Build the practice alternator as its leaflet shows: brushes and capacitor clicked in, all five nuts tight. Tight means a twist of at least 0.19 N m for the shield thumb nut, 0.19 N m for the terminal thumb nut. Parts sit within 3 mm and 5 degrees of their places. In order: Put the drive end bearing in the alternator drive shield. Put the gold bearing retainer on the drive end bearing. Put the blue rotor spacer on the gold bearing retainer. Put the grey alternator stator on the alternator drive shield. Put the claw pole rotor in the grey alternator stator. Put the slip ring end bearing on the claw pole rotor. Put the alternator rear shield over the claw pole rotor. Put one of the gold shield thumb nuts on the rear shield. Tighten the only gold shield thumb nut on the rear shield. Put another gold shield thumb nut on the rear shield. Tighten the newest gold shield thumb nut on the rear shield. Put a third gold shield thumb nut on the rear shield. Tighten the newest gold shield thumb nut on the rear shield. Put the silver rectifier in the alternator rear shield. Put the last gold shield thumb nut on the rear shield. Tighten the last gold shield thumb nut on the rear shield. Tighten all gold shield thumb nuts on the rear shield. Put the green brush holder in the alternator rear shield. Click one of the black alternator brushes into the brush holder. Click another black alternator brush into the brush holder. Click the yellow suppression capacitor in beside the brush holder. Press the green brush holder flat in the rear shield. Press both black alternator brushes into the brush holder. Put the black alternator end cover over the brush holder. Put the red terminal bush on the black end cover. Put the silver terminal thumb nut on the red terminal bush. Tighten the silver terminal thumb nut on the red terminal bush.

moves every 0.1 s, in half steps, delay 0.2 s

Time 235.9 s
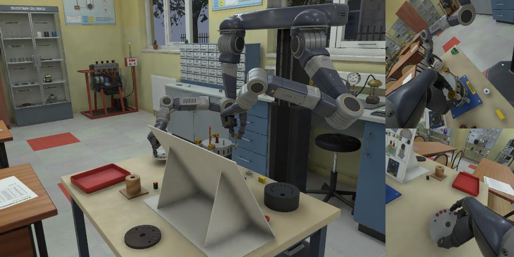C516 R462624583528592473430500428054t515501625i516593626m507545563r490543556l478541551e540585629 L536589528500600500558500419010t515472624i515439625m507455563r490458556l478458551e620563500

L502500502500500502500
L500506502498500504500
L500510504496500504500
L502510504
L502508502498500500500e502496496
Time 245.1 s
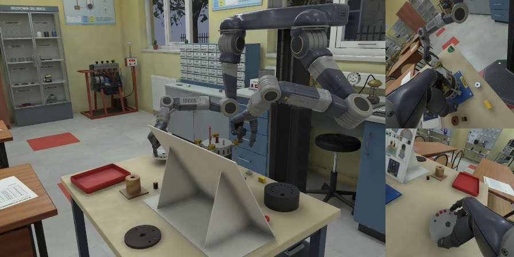C516 R463624583528592473430500428054t515501625i516593626m507545563r490543556l478541551e540585629 L544594522500600500558500419021t515480624i517431625m506456574r490459566l479461559e629564505

L468502495i498490502
Li498489502
Li499495500
Li500500499
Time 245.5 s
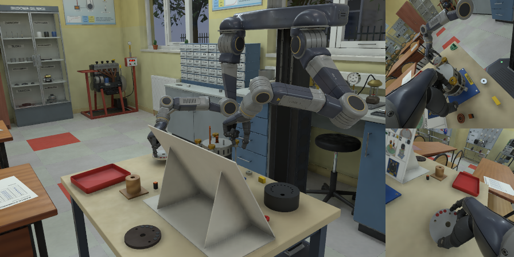C516 R462624583528592473430500428054t515501625i516593626m507545563r490543556l478541551e540585629 L537594519500600500558500419023t515479624i515427626m506456574r490459566l479461559e623562500

Li500502499
Li500502500
L500500500
hold
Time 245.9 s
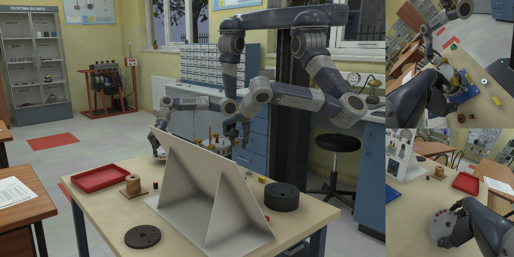C516 R462624583528592473430500428054t515501625i516593626m507545563r490543556l478541551e540585629 L537594519500600500558500419023t515480624i515426625m506456574r490459566l479461559e623563500

L502500502
hold
hold
hold
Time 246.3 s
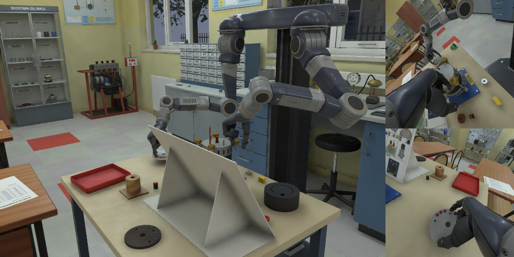C516 R462624583528592473430500428054t515501625i516593626m507545563r490543556l478541551e540585629 L537595519500600500558500419023t515480624i515426625m506456574r490459566l479461559e623563501

L495498510
L492498517
L506498525
L523498530
L538498529500502498500i501501500
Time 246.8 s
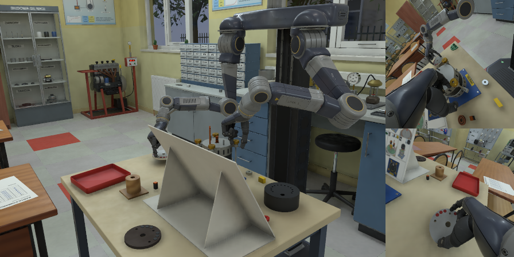C516 R462624583528592473430500428054t515501625i516593626m507545563r490543556l478541551e540585629 L536594520500600500558500419023t515480624i515426625m506456574r490459566l479461559e622563500

L546498524i502505500
L540500501i503510499
L526500482i502511499
L500500472i501507499
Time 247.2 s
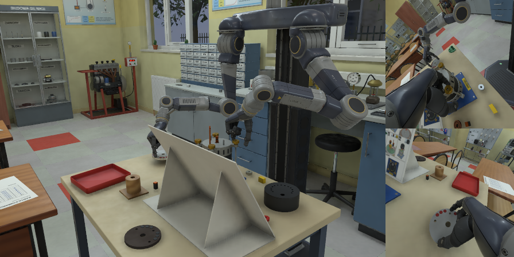C516 R462624584528592473430500428054t515501625i516593626m507545563r490543556l478541551e540585629 L542594526500600500558500419025t515480624i515423626m506456574r490459566l479461559e629565505

L478500472i499500500e480486476
L464500479i499497500e470486471
L459500488i498493501
L467502505i497490502
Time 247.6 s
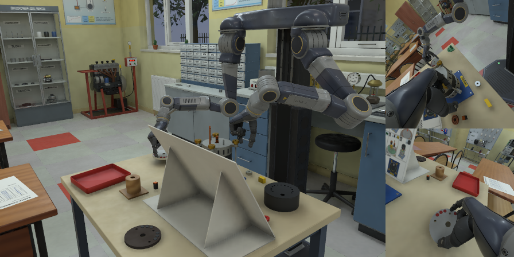C516 R463624583528592473430500428054t515501625i516593626m507545563r490543556l478541551e540585629 L542594520501600500558500418019t515480624i517434624m506456574r490459566l479461559e626563502

L482502519i498490502
L504500528
L523498530i500501500
L538498529
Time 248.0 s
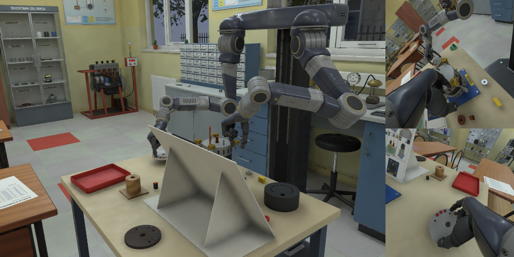C516 R462624583528592473430500428054t515501625i516593626m507545563r490543556l478541551e540585629 L536595520501600500558500418023t515479624i514425626m506456574r490459566l479461559e622563500

L544498520i502506499
L538500501i503510499
L526500482i502511499
L500500472i501507499
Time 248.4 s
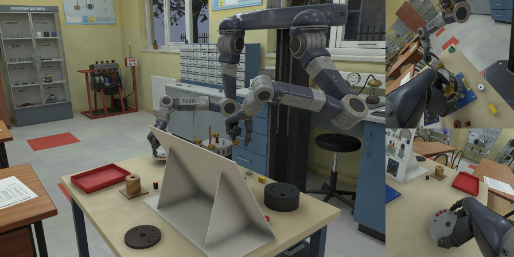C516 R462624584528592473430500428054t515501625i516593626m507545563r490543556l478541551e540585629 L542594526500600500558500418025t515480624i515422626m506456574r490459566l479461559e629565505

L478500472i500501500
L464500479i499497500
L459500488i498493501e466488475
L465500505i497490501e473492484
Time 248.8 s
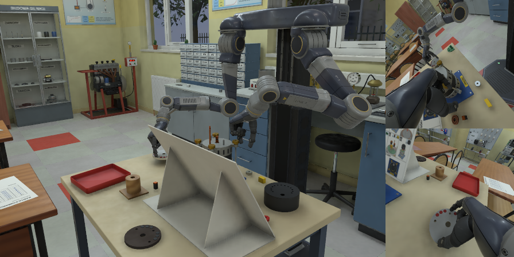C516 R463624583528592473430500428054t515501625i516593626m507545563r490543556l478541551e540585629 L542594520501600500558500418019t515480624i517434624m506456574r490459566l479461559e625563502

L482502519i498490501e484500495
L506500527
L525498530i500500501
L538498527i501503500
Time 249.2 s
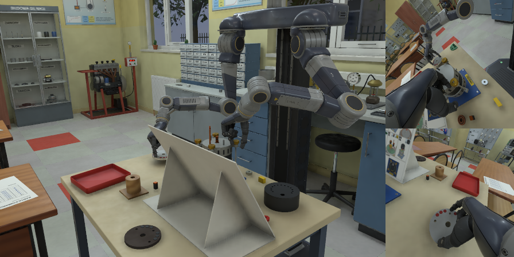C516 R462624583528592473430500428054t515501625i516593626m507545563r490543556l478541551e540585629 L536595521501600500558500418024t515479624i514425625m506456574r490459566l479461559e622563501

L542500520i502507500
L536500501i503511499
L527500484i502511499
Li501507499
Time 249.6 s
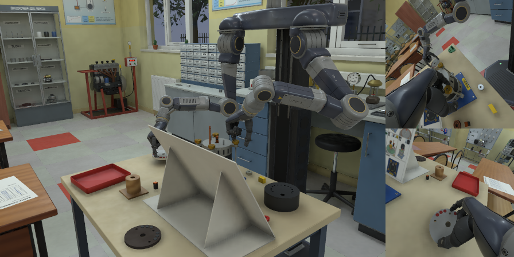C516 R462624584528592473430500428054t515501625i516593626m507545563r490543556l478541551e540585629 L543594526500600500558500418025t515480624i515422626m506456574r490459566l479461559e629565505

Li499501500
L500500500i499498500
Li499497500
L500498500
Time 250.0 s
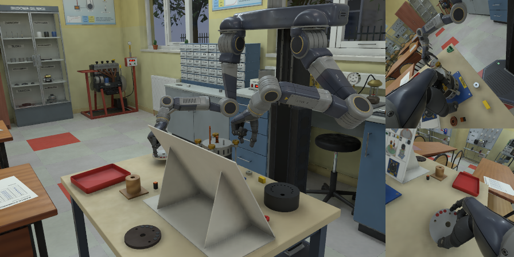C516 R462624583528592473430500428054t515501625i516593626m507545563r490543556l478541551e540585629 L545595523500600500558500418021t515480624i516430625m506456574r490459566l479461559e630564506

L491498491
L478498480500500502500
L464498477
L453498482i498495501
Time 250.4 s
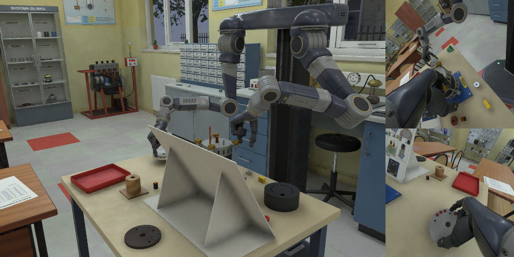C516 R463624583528592473430500428054t515501625i516593626m507545563r490543556l478541551e540585629 L544594522501600500557500418022t515479624i517429625m506456574r490459566l479461559e628564504

L460502501i497490502
L478502518498498500500i497490502
L506500529i499495500e506502505
L527496532i500501500
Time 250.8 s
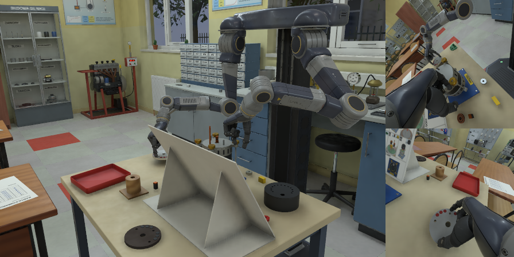C516 R462624583528592473430500428054t515501625i516593626m507545563r490543556l478541551e540585629 L536595519500600500558500418023t515479624i515427626m506456574r490459566l479461559e622563501

L538498527
L544500526i502506500
L533494515i502511499
L519490508i502509499
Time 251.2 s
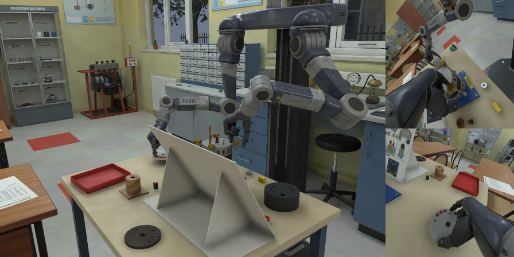C516 R462624583528592473430500428054t515501625i516593626m507545563r490543556l478541551e540585629 L539594525499600499559500419027t515479624i513418626m506456574r490459566l479461559e626564503

L508484505i501503499
L502476502i500499500
L500468502
L500464502
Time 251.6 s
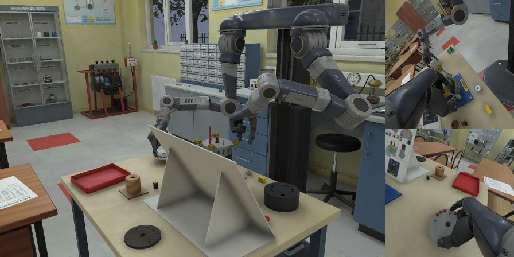C516 R463624583528592473430500428054t515501625i516593626m507545563r490543556l478541551e540585629 L544592527499600499558500419022t515480624i516429625m506456574r490459566l479461559e629564505

L502464502i499499500
L504470502
L502482502
hold
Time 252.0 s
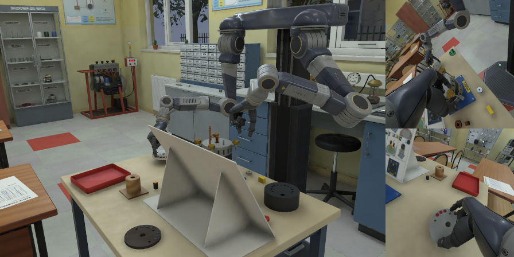C516 R462624583528592473430500428054t515501625i516593626m507545563r490543556l478541551e540585629 L544585527500600499558500419023t515479624i515427625m506456574r490459566l479461559e627562502

hold
hold
Lt500501500i500498501m500500501
Lt500508502i501491502m500499510
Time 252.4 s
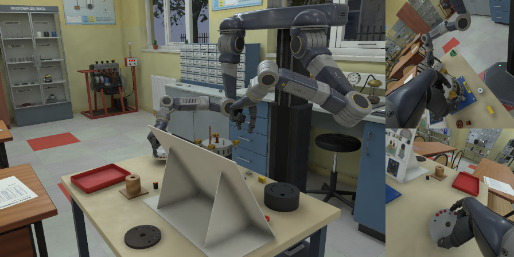C516 R462624583528592473430500428054t515501625i516593626m507545563r490543556l478541551e540585629 L544583527500600499558500419023t515479624i515427625m506456574r490459566l479461559e627562501

Lt500519502i503481502m498486535
Lt500526500i507474499m499464547
Lt500524497m500443537
Li505488497m502452515
Lm502472501
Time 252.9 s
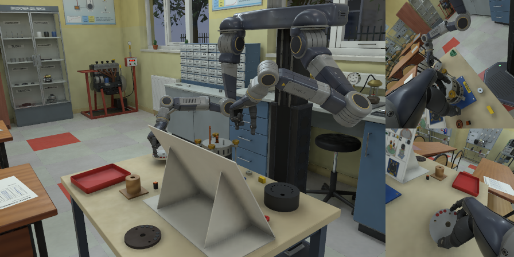C516 R462624583528592473430500428054t515501625i516593626m507545563r490543556l478541551e540585629 L544583527500600499558500419069t515502626i520402627m504433618r490459566l479461559e627562501

Lm501490499
Li501497499
L498500502500496500500t500489501i501506500m500508500
L492502503502486500500t500484501i501511500m500512500
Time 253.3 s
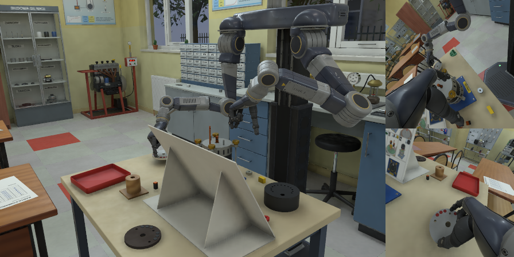C516 R462624583528592473430500428054t515501625i516593626m507545563r490543556l478541551e540585629 L544583527500600499558500419096t515512623i523397625m506394625r490459566l479461559e627562501

L484502505502476500500t500485501i500512500m500512500
L475502506500464500500t500488500i500511500m500512500e499510510
L473506508500460500500t500486500i500512500m500512500e497512512
L477510506500464500500t500487500i500512500m500512500
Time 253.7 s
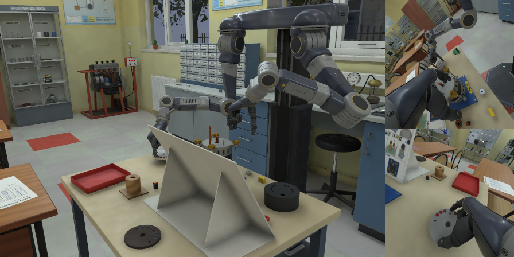C516 R462624583528592473430500428054t515501625i516593626m507545563r490543556l478541551e540585629 L541584527500600500569500427074t515496624i524409625m506406625r490459566l479461559e626563503

L484516505500474500500t500488500i500512500m500512500
L492524503500486502500t500492500i500510500m500512500
L498524504498494502500t500498500i500505500m500505500
L500512502t500498500i500503500m500505500
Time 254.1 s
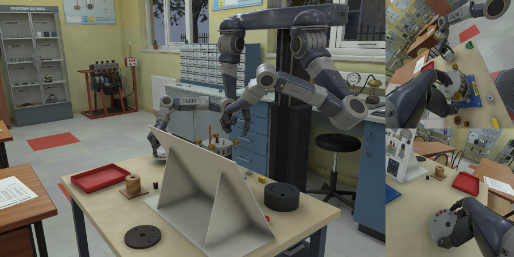C516 R462624583528592473430500428054t515501625i516593626m507545563r490543556l478541551e540585629 L537586528500600501583500444046t515482624i524422625m506420625r490459566l479461559e626566505

L502502500500500500500i500502500m500501500
L502500500t500499500m500502500
Lt500497500i500502500m500502500
Lt500499500i500500499m500501500
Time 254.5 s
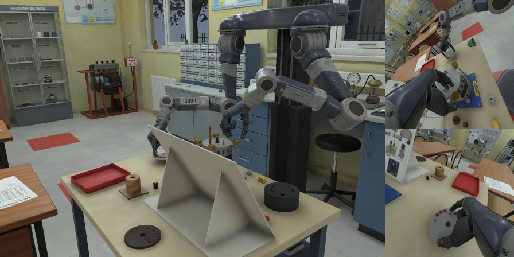C516 R462624583528592473430500428054t515501625i516593626m507545563r490543556l478541551e540585629 L536589528500600500585500447035t515478624i524429625m506428625r490459566l479461559e627568508

Li500499500
Li500499500
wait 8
L502512502
L502524502
L502524502
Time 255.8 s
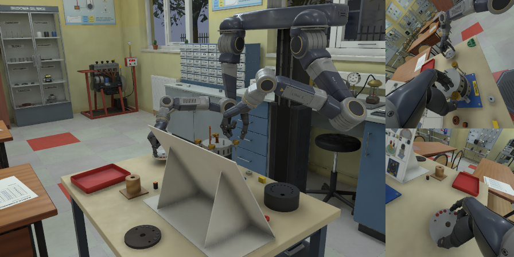C516 R462624583528592473430500428054t515501625i516593626m507545563r490543556l478541551e540585629 L536589528500600500584500446033t515477624i524429625m506429625r490459566l479461559e628568509

L502520502t500495500i500504500m500504500
L502512502500504500500t500488500i500511500m500512500
L502504502500506500500t500488500i500512500m500512500
L502500500498506500500t500497500i500504500m500502500
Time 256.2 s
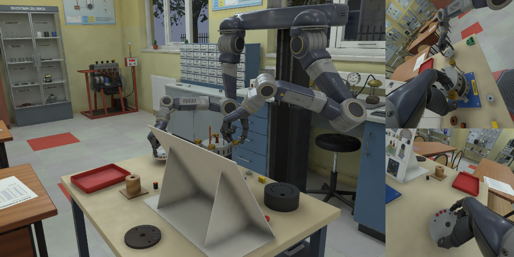C516 R462624583528592473430500428054t515501625i516593626m507545563r490543556l478541551e540585629 L536595528500600500584500446028t515475625i524431625m506431625r490459566l479461559e629569511

L500500502500506500500t501490496i499500499m500501498r500500499l500499499
L500500502500508500500t502477491i498506497m499507495r500500497l500499498
L500498502500512500500t504466484i498513494m499514492l501500497
L500498502500530500500r500500497l501500497
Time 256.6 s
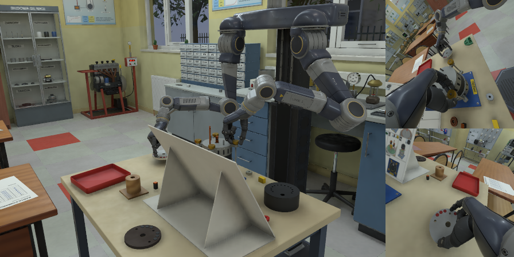C516 R462624583528592473430500428054t515501625i516593626m507545563r490543556l478541551e540585629 L536595528500600500581500442018t515471625i523437625m506437625r490459565l479461559e628568509

L500498504500552500500t503467485i498517494m500515494r500500497
L499496506500564500500l500500498
L499496506500566500500r500500497l500500498
L501498506502564500500t499468485l500499498
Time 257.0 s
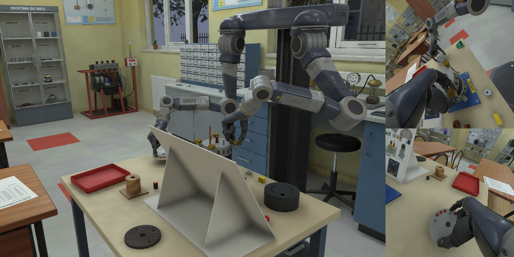C516 R462624583528592473430500428054t515501625i516593626m507545563r490543556l478541551e540585629 L536595528501600500567499426014t518467623i524437624m506439624r490459562l479461556e624566504

L503498506502564500500m499513494r500499497l500499498e445466461
L503496506500566500500
L503496506500562500500
L503496506500538500500t497468485r499499498l500499499
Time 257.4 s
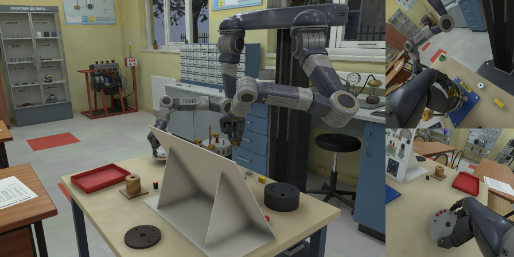C516 R462624583528592473430500428054t515501625i516593626m507545563r490543556l478541551e540585629 L536595528500600500519500402013t519468624i525438625m505440624r491459558l479460553e610557493

L503496506500514500500
Lt495468485m501511494r499499499l500499499
hold
L504498504500504500500
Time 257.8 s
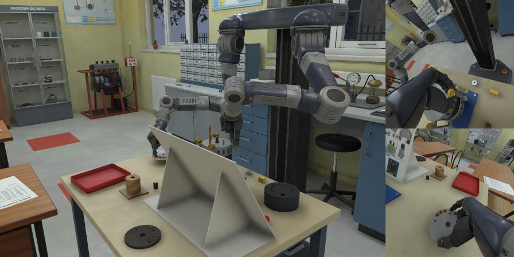C516 R462624583528592473430500428054t515501625i516593626m507545563r490543556l478541551e540585629 L536595528500600500496500400013t520468624i525438625m505441624r490458556l478459552e605555491

L504498504500528500500
L504496504500554500500
L504496504500568498500t494468485m500511495r500499499e433464482
L506498505500568498500e432446476
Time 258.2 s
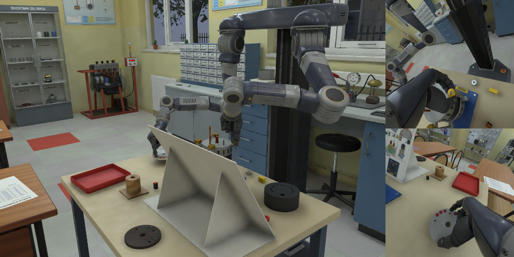C516 R462624583528592473430500428054t515501625i516593626m507545563r490543556l478541551e540585630 L536595528500600500488500401013t519468624i525438625m506440624r490458556l478458551e603554491

L506496505500546500500
L508496503t490467485i496518493m500508496
hold
Lt487468485m500506497
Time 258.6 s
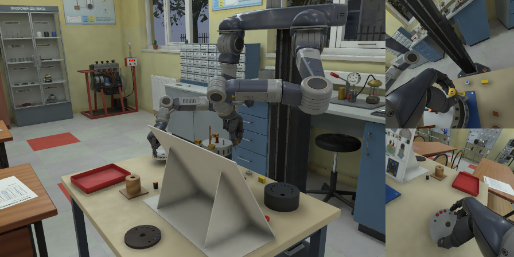C516 R462624583528592473430500428054t515501625i516593626m507545563r490543556l478541551e540586629 L535595528500600500448500414012t523467624i525437625m506443623r490457556l478458551e591546487

L508498503498506498500e492488495
L508498503498530498500t486468484i498519492m501507496e465458489
L508498503498558500500e439430487
L508498503500572498500e430426494
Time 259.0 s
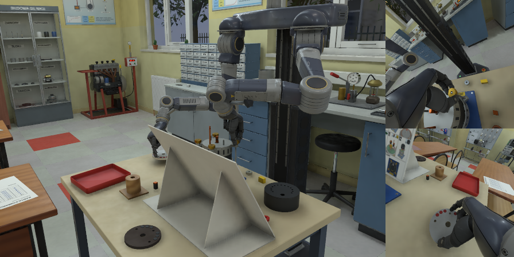C516 R462624583528592473430500428054t515501625i516593626m507545563r490543556l478541551e540586630 L535595528500600500447500415012t523467624i523436625m505443623r490457556l478458551e590545487

L510496497498570498500t502477490i497523491m500505498e434428500
L505496490498544500500t513486495i498516495m499511495e456448502
Lm498513494
L495500486t512488495
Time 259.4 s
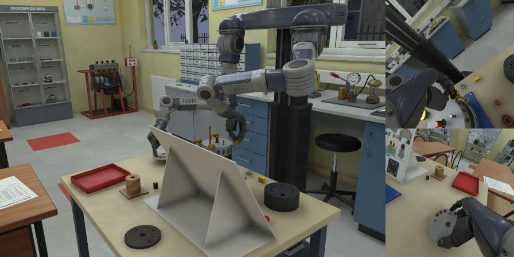C516 R463624584528592473430500428054t515501625i516593626m507545563r490543556l478541551e540585629 L537595530501600500412501452000t505447615i523443623m507442623r490457556l478458551e575529486

Lt509491497m498515494
L497500488498500502500t509495499i499512496m499513495
Lt509498500i499510497m500512495
L500500498500500500500t508500501i499509497m499511495
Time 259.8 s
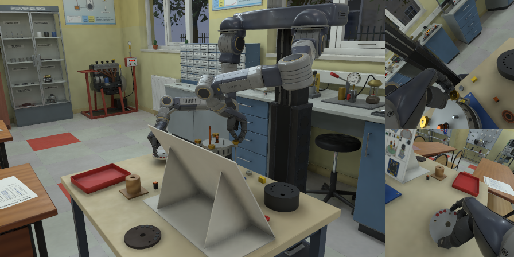C516 R462624583528592473430500428054t515501625i516593626m507545563r490543556l478541551e540585629 L537595530501600501411501454000t508446617i523442625m506441626r490457556l478458551e575528486

Li498509497
hold
hold
hold
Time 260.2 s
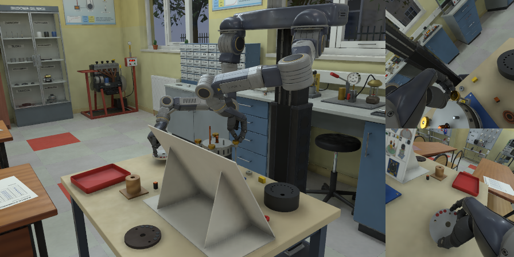C516 R462624583528592473430500428054t515501625i516593626m507545563r490543556l478541551e540585629 L537594530502600501411502455000t508447618i524443625m506441626r490457556l478458551e575528486

hold
L495504490496496504500t508502502i498506498m500508496r500500501
L493504483495494506500t506513505i499498500m500500498r500503503l500501501
L493504483496492504500t505525506i500491500m500492499r500503506l501502505
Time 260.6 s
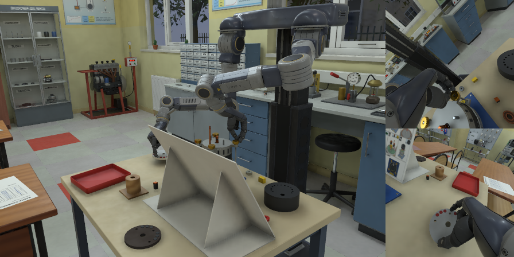C516 R462624583528592473430500428054t515501625i516593626m507545563r490543556l478541551e540585629 L537594530502600501411502455000t508448618i524443625m506441626r490457556l478458551e575528486

L493506483496490502500t504529507i500489500m500490499r500501506l501502508
L495506484498490502500t506534508i500490500r500500504
L495506484498486502500t507538508i500495500r500500502
L495508484496456502500t509541508i500499500r500500502e533506489
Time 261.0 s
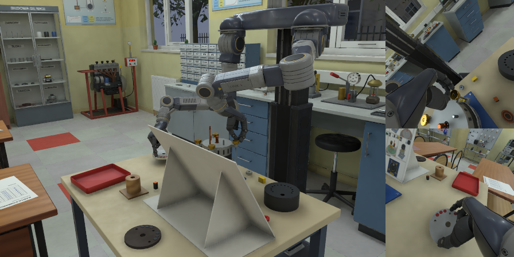C516 R462624584528592473430500428054t515501625i516593626m507545563r490543556l478541551e540585629 L536594530500600501413500451003t508450616i523432625m506432625r490460562l479461557e576529485

L499510486498424500500t512536505r500500502e560516483
L504502496500412500500t504503501r500500502e582522481
L508498503500410502500t499488500r500500502
L505496506500410502500t497485499e593520490
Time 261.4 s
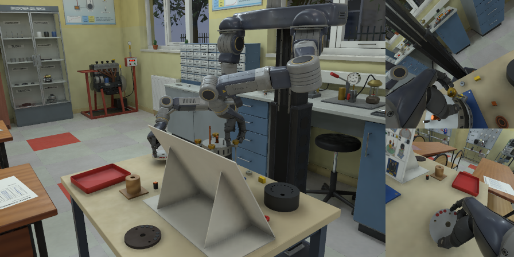C516 R462624583528592473430500428054t515501625i516593626m507545563r490543556l478541551e540585629 L535595527500600499432499427045t516490625i523430625m506430625r490460564l479461559e583530483

L504498504500410502500t498490499
L502500500502410502500e592514504
L500500500502410502500
L496500498500410502500
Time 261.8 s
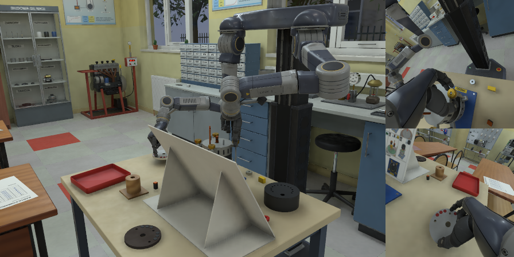C516 R463624583528592473430500428054t515501625i516593626m507545563r490543556l478541551e540586629 L536595528499600499493499400033t515478624i523430625m506430625r490460566l479461559e603535481

L500500500500412500500e577502515
L502500502500412500500
L504500502500418500500t500499500i500503500m500502501
L500500502502450502500t500490500i500510500m500511500
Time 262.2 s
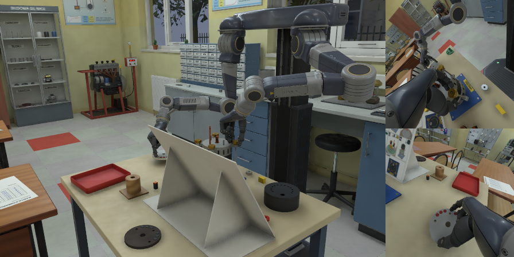C516 R462624583528592473430500428054t515501625i516593626m507545563r490543556l478541551e540585629 L536595527500600499564499423031t515476624i523431625m506430625r490460566l479461559e625536484

Li500511500m500512500
L500500500500502500500t500489500i500505500m500505500
L502500500498508500500t500500499
L502500502498508500500t501487496i499507498m499505498r500500499l500500499
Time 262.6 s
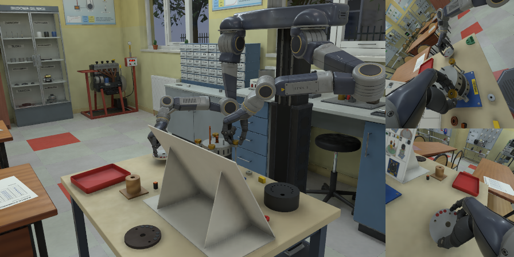C516 R462624583528592473430500428054t515501625i516593626m507545563r490543556l478541551e540585629 L536595528499600500584501445017t515471625i524438626m506440625r490460566l479461559e629537486

L502500502500510500500t502475490i498515494m499512494r500500497l500500497
L502500500500530498500t504465484i497520492m499516491
L502500502498552498500m499514492r500500497l501500497
L502500502500564500500t503466485i496521492r500500497l501499498
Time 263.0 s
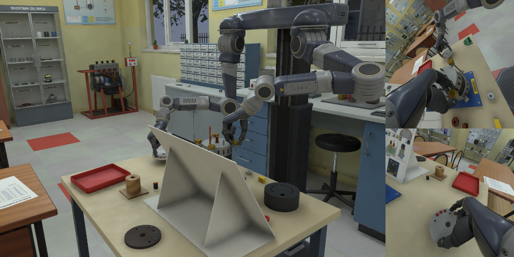C516 R462624583528592473430500428054t515501625i516593626m507545563r490543556l478541551e540585629 L536595527499600499580500441015t515470624i524438626m506441625r490460565l479461558e629537486

L502498502500568500500i495522491m500512494l501499498e443496485
L500498504500568500500t500468485r500500497l500500498
L502498504500566500500
L504498504500566500500t494470486m501510496r500499497l500500498e433488490
